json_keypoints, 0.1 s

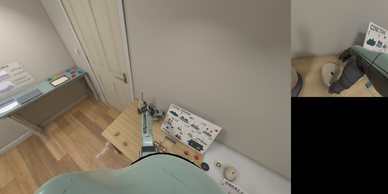R 647 206 94, 15 13 -98, 66 -75 0, 102, tips 19 -5 149, 31 116 150, 8 117 150, -14 48 80. Base. Head 28 48. Camera 101 38 991, 59 32 -74, 47 -88 0
{"arm": {"points": [629.4, 190.6, 211.1, 607.1, 252.4, 93.7, 687.3, 160.6, 93.4], "thumb": [19.4, -4.5, 148.8], "index": [30.7, 116.4, 150.2], "middle": [8.2, 116.5, 150.0], "ring": [-13.5, 48.4, 79.5]}, "base": [0.0, 0.0, 0.000], "head": [0.492, 0.834]}

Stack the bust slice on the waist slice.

{"arm": {"points": [628.9, 191.6, 211.3, 606.6, 253.2, 93.8, 686.9, 161.5, 93.7], "thumb": [19.4, -4.7, 148.8], "middle": [8.2, 116.8, 150.0], "ring": [-13.5, 48.3, 79.6]}, "base": [0.1, 0.0, 0.000]}
